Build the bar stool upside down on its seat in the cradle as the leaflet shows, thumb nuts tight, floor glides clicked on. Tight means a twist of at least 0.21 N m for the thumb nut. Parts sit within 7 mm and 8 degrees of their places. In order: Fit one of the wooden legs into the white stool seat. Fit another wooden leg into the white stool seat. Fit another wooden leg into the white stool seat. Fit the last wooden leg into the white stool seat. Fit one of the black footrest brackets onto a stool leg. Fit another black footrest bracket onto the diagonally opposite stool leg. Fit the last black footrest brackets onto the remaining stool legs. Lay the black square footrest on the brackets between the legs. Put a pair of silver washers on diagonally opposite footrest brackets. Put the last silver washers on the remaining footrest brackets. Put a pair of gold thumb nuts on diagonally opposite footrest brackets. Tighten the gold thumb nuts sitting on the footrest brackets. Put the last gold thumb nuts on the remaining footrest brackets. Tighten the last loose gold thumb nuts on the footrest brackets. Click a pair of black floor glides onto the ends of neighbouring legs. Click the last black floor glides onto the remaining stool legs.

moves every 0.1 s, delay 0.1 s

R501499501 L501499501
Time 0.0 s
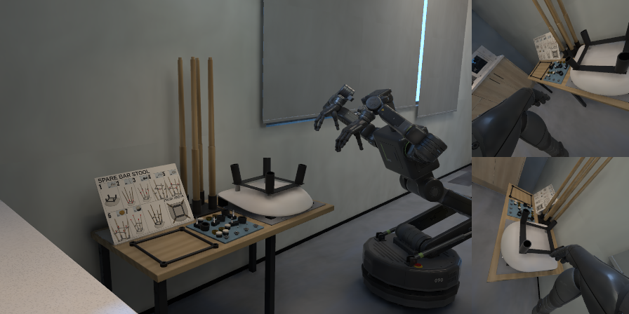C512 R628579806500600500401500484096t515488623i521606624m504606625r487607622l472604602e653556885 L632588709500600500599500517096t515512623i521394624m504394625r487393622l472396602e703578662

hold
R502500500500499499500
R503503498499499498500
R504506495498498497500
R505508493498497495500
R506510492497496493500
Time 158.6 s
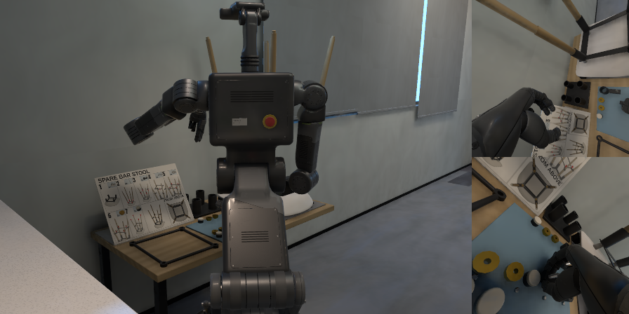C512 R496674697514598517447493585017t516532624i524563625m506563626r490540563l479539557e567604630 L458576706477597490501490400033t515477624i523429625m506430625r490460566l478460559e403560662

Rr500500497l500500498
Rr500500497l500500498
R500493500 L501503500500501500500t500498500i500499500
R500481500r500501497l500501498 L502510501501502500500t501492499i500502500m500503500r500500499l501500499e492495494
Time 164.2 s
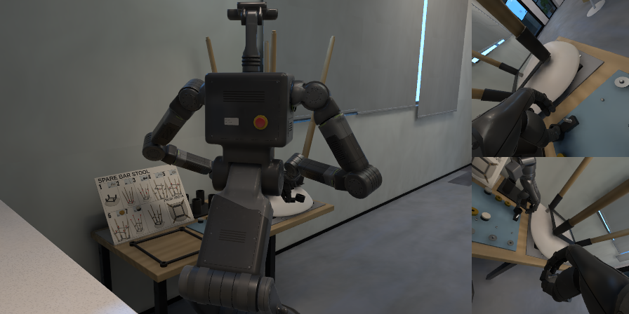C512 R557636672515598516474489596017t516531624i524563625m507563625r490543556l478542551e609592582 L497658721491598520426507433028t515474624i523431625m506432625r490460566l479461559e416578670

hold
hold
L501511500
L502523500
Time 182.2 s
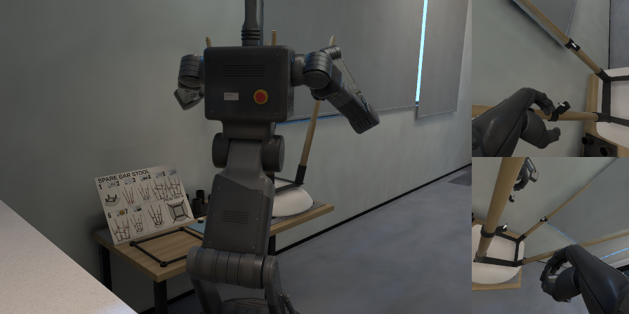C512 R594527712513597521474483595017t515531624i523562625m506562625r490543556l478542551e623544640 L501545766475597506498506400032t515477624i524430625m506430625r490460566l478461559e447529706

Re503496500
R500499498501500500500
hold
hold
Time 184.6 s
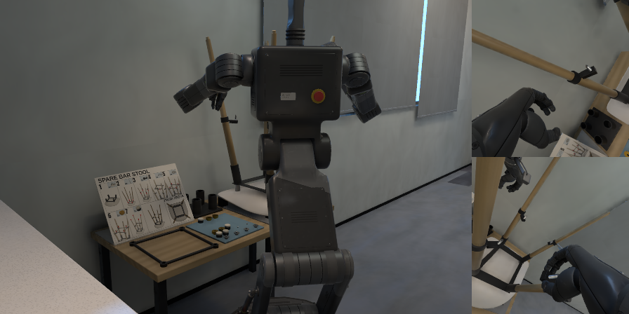C512 R584523739504597525437482576017t515531624i524563625m506563626r490543556l478542551e641541687 L477544748475597495540505409032t515477624i524430625m506430625r490460566l478461559e453529671

B504480532
B502490518
hold
hold
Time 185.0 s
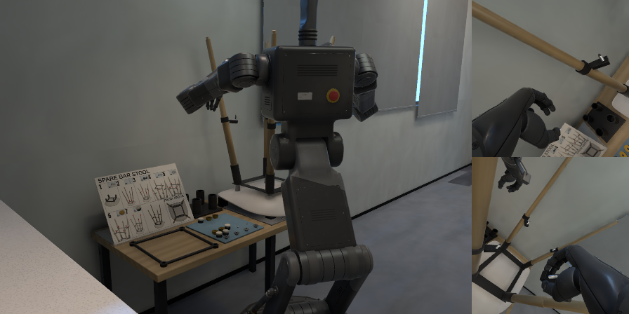C512 R580523745501597526430482569017t515531624i524563625m506563626r490543556l478542551e641541699 L473544742475597492549505413032t515477624i524430625m506430625r490460566l478461559e456529663

hold
hold
hold
hold
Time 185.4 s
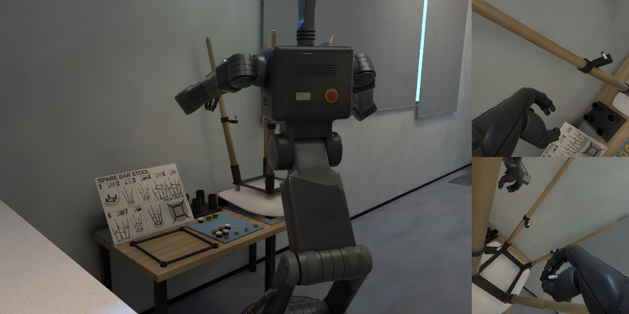C512 R579523744501597526430482569017t515531624i524563625m506563626r490543556l478542551e641541698 L471545742476597492549505413032t515477624i524430625m506430625r490460566l478461559e456529663

hold
hold
hold
R501486504e506484507
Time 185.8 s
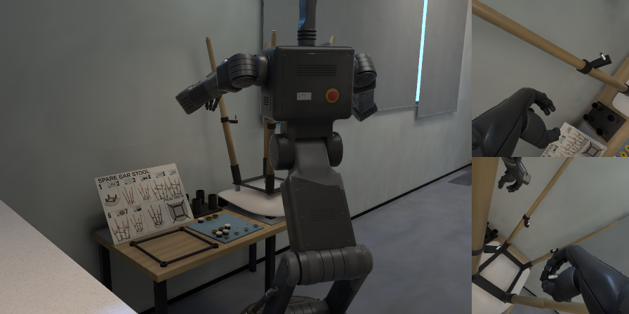C512 R579523744501597526430482569017t515531624i524563625m506563626r490543556l478542551e641541698 L472545742476597492549505413032t515477624i524430625m506430625r490460566l478461559e456529663

R503473511500501500500e506472513
R505460517e504460517
R503454519501501500500e499455518
R503450520501502499500
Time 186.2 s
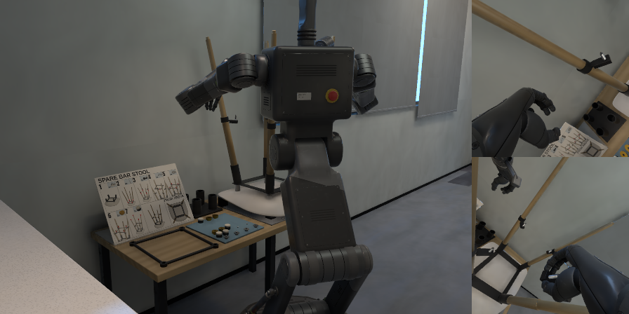C512 R580514748501597525431483570017t515531624i524563625m506563626r490543556l478542551e643531703 L472544742476597492549505413032t515477624i524430625m506430625r490460566l478461559e456529663

R502450520501502499500
R500449520502502499500e492454512
R499449520502502499500e493452509
R502449519
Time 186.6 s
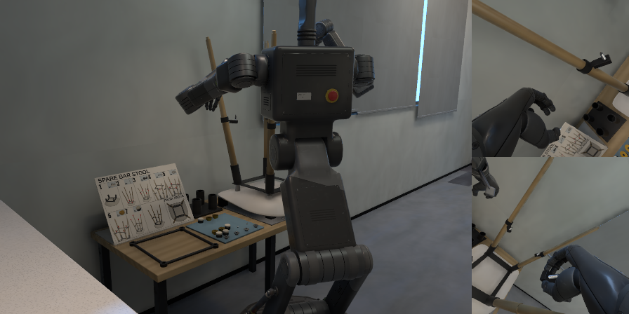C512 R581495757503596526432483571017t515531624i524563625m506563626r490543556l478542551e640513709 L472545742476597492549505413032t515477624i524430625m506430625r490460566l478461559e456529663

R504450519501502500500
R509451519502504499500
R515452519502505499500
R522455517502506499500
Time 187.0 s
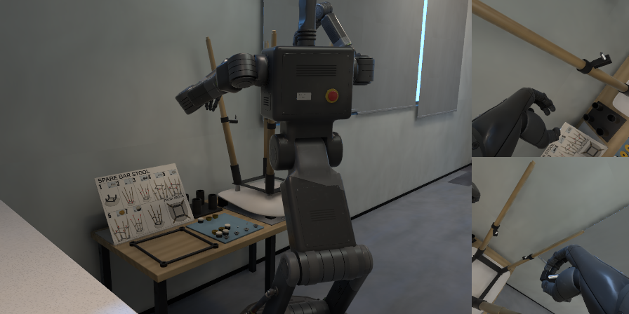C512 R583475766505596527434483574017t515531624i524563625m506563626r490543556l478542551e634495711 L472545742476597492549505413032t515477624i524430625m506430625r490460566l478461559e456529663

R529458516502506500500
R534462515501507500500
R537465514501507500500
R534474512501506499500
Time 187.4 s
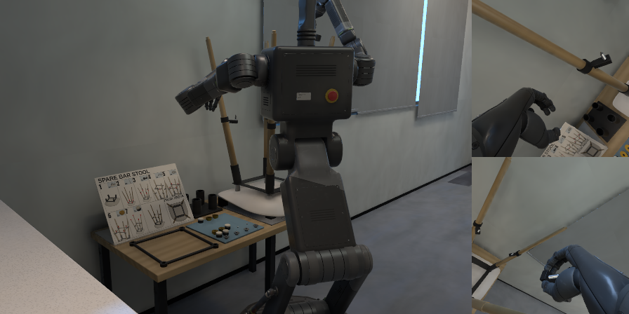C512 R594458773508596527441483579017t515531624i524563625m506563626r490543556l478542551e632479709 L472545742476597492549505413032t515477624i524430625m506430625r490460566l478461559e456529663

R528483509501505499500
R517492505501504500500
R507496501501502500500
hold
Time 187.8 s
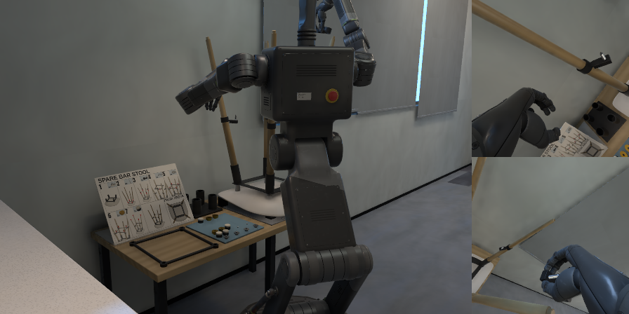C512 R605450778510596527447483583017t515531624i524563625m506563626r490543556l478542551e633471706 L472545742476597492549505413032t515477624i524430625m506430625r490460566l478461559e456529663

R499499498
hold
R503500494501500499500
R509503486501500497500
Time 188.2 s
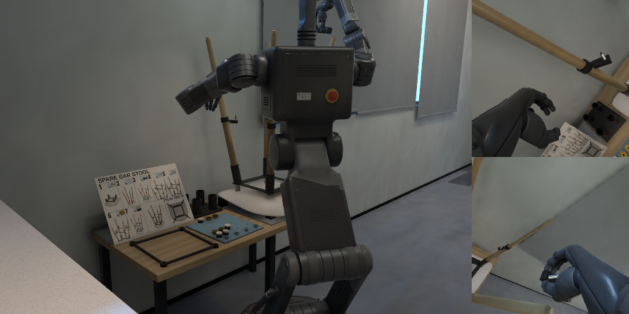C512 R606450778510596527447482583017t515531624i524563625m506563626r490543556l478542551e633471706 L472545742476597492549505413032t515477624i524430625m506430625r490460566l478461559e456529663

R514505480501500496500
R517506478501500496500
R513505483501500497500
R506502490
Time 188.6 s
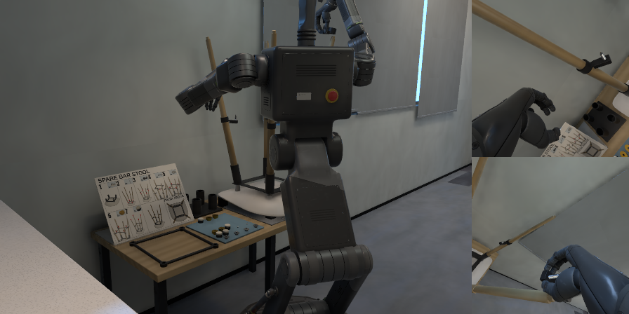C512 R611453772515595529446483583017t515531624i524563625m506563626r490543556l478542551e639476706 L472545742476597492549505413032t515477624i524430625m506430625r490460566l478461559e456529663

R500503497
R497508499499500500500
R495514499
R496517498
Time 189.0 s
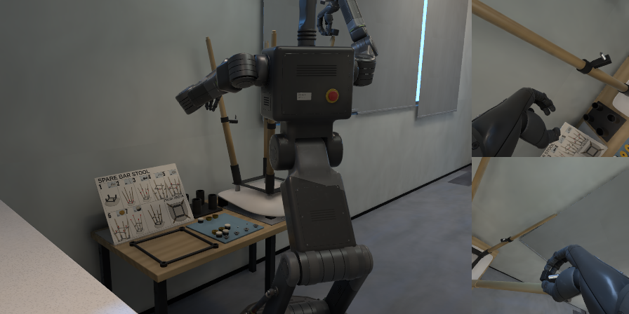C512 R612455770516594529446484583017t515531624i524563625m506563626r490543556l478542551e642479706 L472545742476597492549505413032t515477624i524430625m506430625r490460566l478461559e456529663

R497513498
hold
R499500498
hold
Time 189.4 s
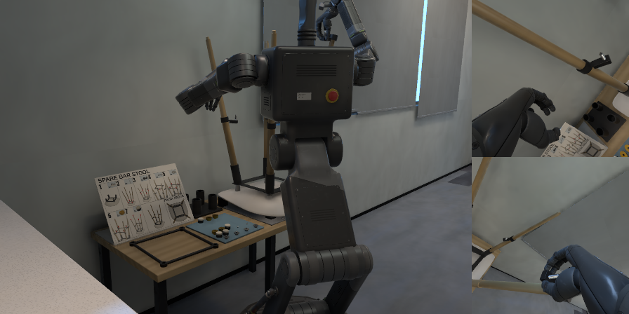C512 R611461770516595529446484583017t515531624i524563625m506563626r490543556l478542551e643484707 L472545742476597492549505413032t515477624i524430625m506430625r490460566l478461559e456529663

hold
hold
R496513499500501500500
R493528500500503500500
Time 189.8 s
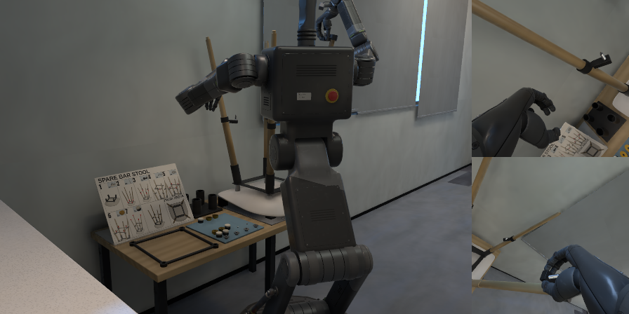C512 R611461770516595528446484583017t515531624i524563625m506563626r490543556l478542551e643484707 L472545742476597492549505413032t515477624i524430625m506430625r490460566l478461559e456529663

R491540502499506500500e509529501
R489544504498508500500
R488548504498509500500
R488548504498510500500
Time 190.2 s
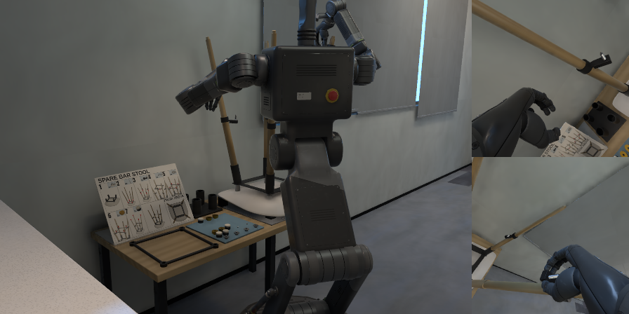C512 R607475771518595526452485587017t515531624i524563625m506563626r490543556l478542551e646494708 L472544742476597492549505413032t515477624i524430625m506430625r490460566l478461559e456529663

R488548504498510500500
R488548504498510500500
R488547504498510500500
R488547504498510500500
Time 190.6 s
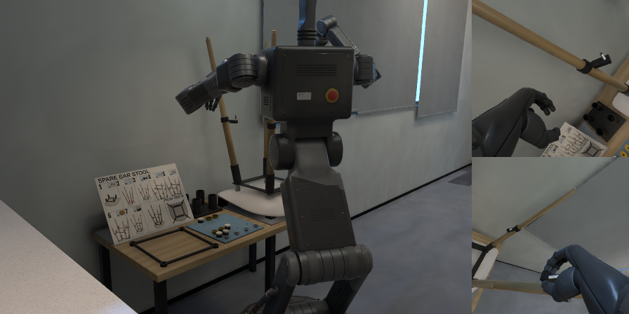C512 R603496773521596521465488593017t515531624i524563625m506563626r490543556l478542551e646507707 L472545742476597492549505413032t515477624i524430625m506430625r490460566l478461559e456529663

R488547504498510499500
R488547505498511499500
R488547505498510500500
R488548504498510500500
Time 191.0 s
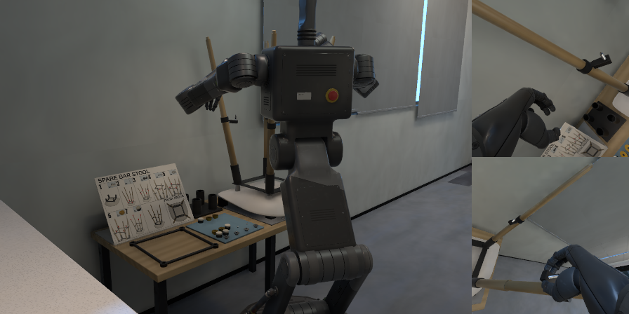C512 R598516775524596514479491597017t515531624i524563625m506563626r490543556l478542551e644517707 L472545742476597492549505413032t515477624i524430625m506430625r490460566l478461559e456529663

R489548504498510500500
R489548504498510500500e489519498
R489547504499510500500e489517498
R489545504499509500500
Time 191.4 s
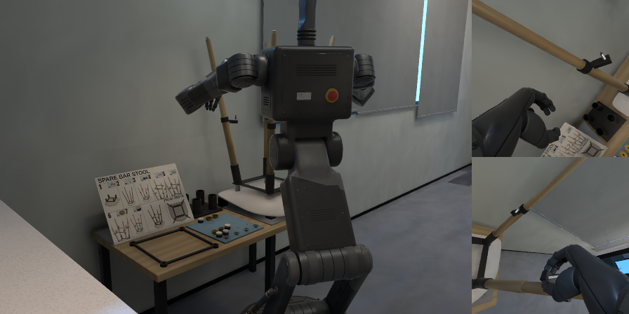C512 R594536777525597508493494600017t515531624i524563625m506563626r490543556l478542551e639526706 L472545742476597492549505413032t515477624i524430625m506430625r490460566l478461559e456529663

R490541502499506500500
R492535501
R494529499
R495525499
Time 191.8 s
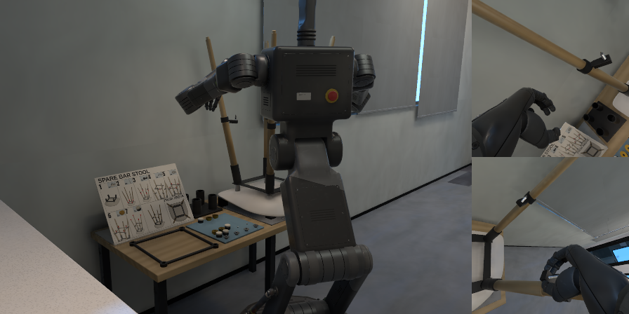C512 R590554779526597504502495600017t515531624i524563625m506563626r490543556l478542551e635532705 L472545742476597492549505413032t515477624i524430625m506430625r490460566l478461559e456529663

R496520498
R497514499
R499507499
hold
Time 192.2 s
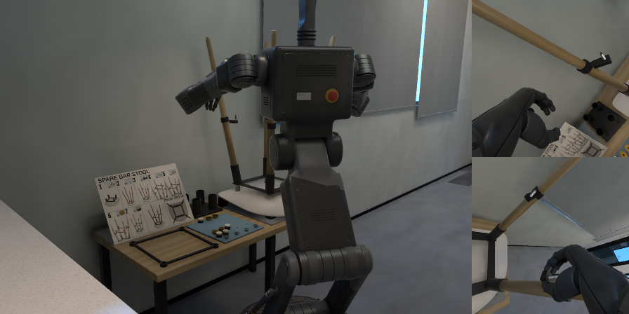C512 R588563779526597504502495600017t515531624i524563625m506563626r490543556l478542551e634537703 L472545742476597492549505413032t515477624i524430625m506430625r490460566l478461559e456529663

hold
R500499499500501500500t501517495i499492497m500491496
Rt500506499i500497499m500497499
Rt500499500i500501500m500501500
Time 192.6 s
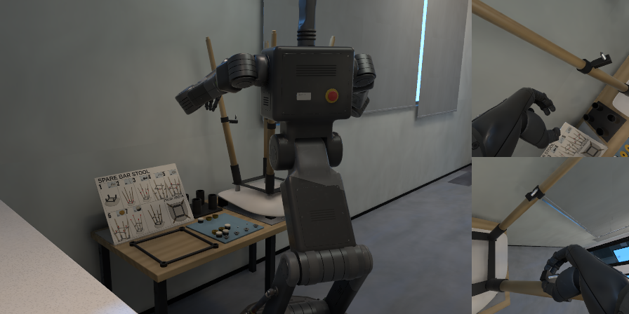C512 R588563779526597504502495600017t515531624i524563625m506563626r490543556l478542551e634537703 L472545742476597492549505413032t515477624i524430625m506430625r490460566l478461559e456529663

Ri500502500
Rt500499499i500502500m500502500
Rt500499500i500502500m500502500
Rt500495500i500506501m500506500r500499501l500499501
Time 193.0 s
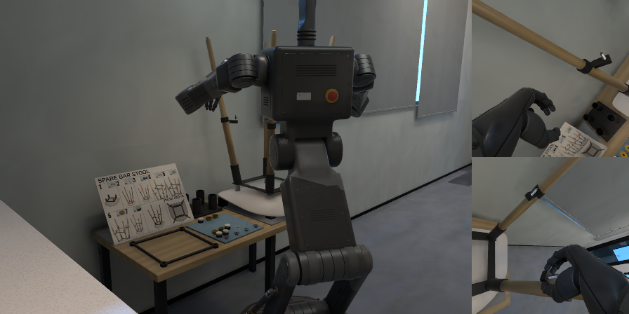C512 R588563779526597504503495600021t515529624i524565625m506565626r490543556l478542551e634537703 L472545742476597492549505413032t515477624i524430625m506430625r490460566l478461559e456529663

Rt500494500r500499502l500499504
Rr500498506l500499503
Rt500498500i500501500r500499504l501499506
R500497499r500497504l501499504
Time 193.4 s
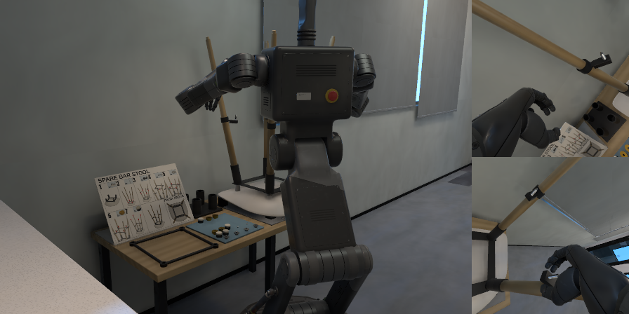C512 R588563779526597504503495600032t515523624i524570626m506570626r490542559l478540554e634537703 L472545742476597492549505413032t515477624i524430625m506430625r490460566l478461559e456529663

R500487499r500498504l501499504
R499475499m500500499
R498468499
R498470498r500501501
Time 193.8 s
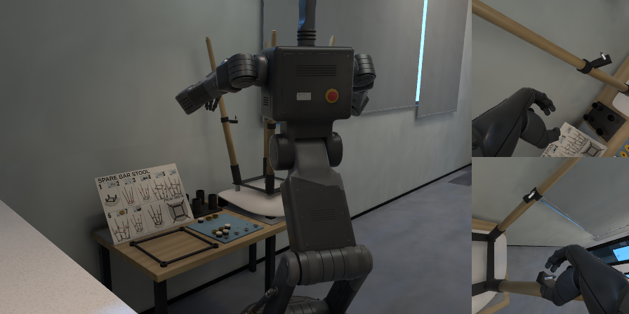C512 R588559779526597504503495600033t515523624i524570626m506571626r490539564l479539559e634535704 L472545742476597492549505413032t515477624i524430625m506430625r490460566l478461559e456529663

R499480499r500501501
R500491499r500501501
hold
hold
